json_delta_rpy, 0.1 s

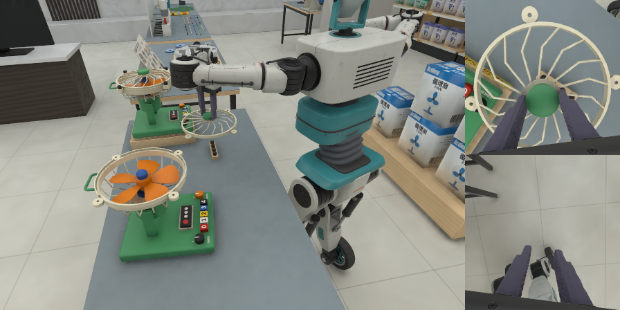R 353 -285 211, 0 0 -100, -55 -83 0, 38. L 444 340 178, 1 -1 -100, -92 -40 -1, 53. Base. Camera -579 794 756, 71 -39 -59, -50 -86 -2

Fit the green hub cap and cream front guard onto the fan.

{"left": {"position": {"x": -18.2, "y": 20.3, "z": 4.5}, "rotation": {"roll": 0.1, "pitch": 0.1, "yaw": -0.2}, "grip": 0.33}}
